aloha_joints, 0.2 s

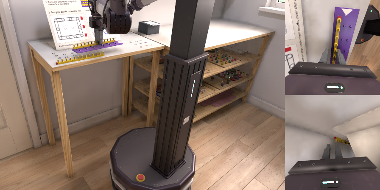R joints 39 18 -26 36 -47 2 6, 680 -148 854, 53 63 -56, -76 65 0, 14. L joints -4 2 -24 102 4 -97 107, 401 84 859, 0 0 -100, -100 6 0, 26. Torso joints 844. Base. Camera -566 759 1216, 58 -64 -51, -71 -70 7
[-0.070, 0.043, -0.426, 1.779, 0.075, -1.692, 1.869, 0.24, 0.673, 0.319, -0.454, 0.623, -0.812, 0.034, 0.113, 0.13, 0.844, 0.000, 0.000, 0.000]

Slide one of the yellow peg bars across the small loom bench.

[-0.205, 0.059, -0.278, 1.902, 0.000, -1.685, 1.763, 0.24, 0.675, 0.318, -0.454, 0.620, -0.811, 0.036, 0.112, 0.12, 0.844, 0.000, 0.000, 0.000]
